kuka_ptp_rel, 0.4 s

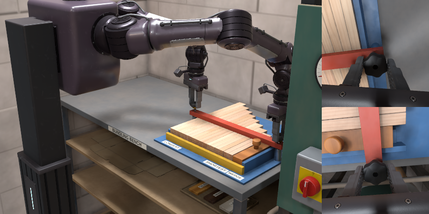R joints 104 55 -131 69 -64 17 -164, 528 -470 99, 0 0 -100, 100 -1 0, 40. L joints 91 -8 -109 56 -74 12 142, 528 -69 109, 0 0 -100, 22 97 0, 39. Torso joints 814. Base. Camera -594 -1144 685, 61 70 -36, 75 -66 -1

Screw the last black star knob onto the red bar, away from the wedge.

R: PTP_REL {A1 0.21, A2 0.31, A3 0.02, A4 0.52, A5 -0.04, A6 -0.29, A7 0.13}
R: GRIP(29.9)
L: PTP_REL {A1 0.16, A2 0.90, A3 0.36, A4 1.32, A5 -0.07, A6 -0.47, A7 0.33}
L: GRIP(29.5)
